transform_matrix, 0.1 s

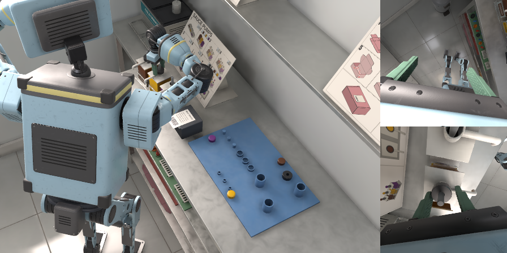R 553 -152 163, 0 -1 -100, -95 31 -1, 50. L 357 244 407, 0 0 -100, 0 -100 0, 110. Base. Camera -948 -632 1578, 64 14 -76, 22 -97 1
right matrix: -0.315 -0.949 0.002 0.553 -0.949 0.315 -0.011 -0.152 0.010 -0.005 -1.000 0.163; gripper: 0.050
left matrix: 1.000 0.000 0.001 0.357 0.000 -1.000 0.000 0.244 0.001 0.000 -1.000 0.407; gripper: 0.110
base: 0.000 0.000 0.000

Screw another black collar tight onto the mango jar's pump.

right matrix: -0.214 -0.977 0.003 0.553 -0.977 0.214 -0.011 -0.152 0.010 -0.005 -1.000 0.163
left matrix: 1.000 0.000 0.001 0.357 0.000 -1.000 0.000 0.243 0.001 0.000 -1.000 0.408
